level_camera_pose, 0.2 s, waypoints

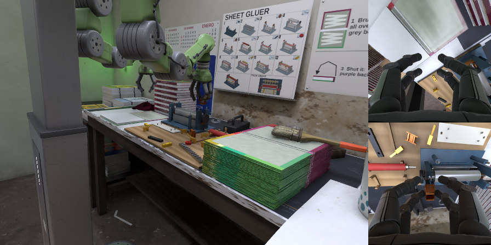R 90 152 1092, 2 98 19, -70 -12 71, 34, tips 18 -25 147, 18 25 147, -18 18 150, -18 -17 150. L -219 149 1345, 0 100 -1, 100 0 0, 32, tips 18 24 147, 18 -24 146, -18 -24 146, -18 24 147. Base. Camera 1185, 1 25 97, 100 -5 0
R522538523502598519430488571034t500500500i500500500m500500500r500500500 L445537586500600499600500500032t500500500i500500500m500500500r500500500 B500500500

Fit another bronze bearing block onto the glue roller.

R523543524504598519434488574034t500499500m500486496r500514496 Lt500501500i500501500
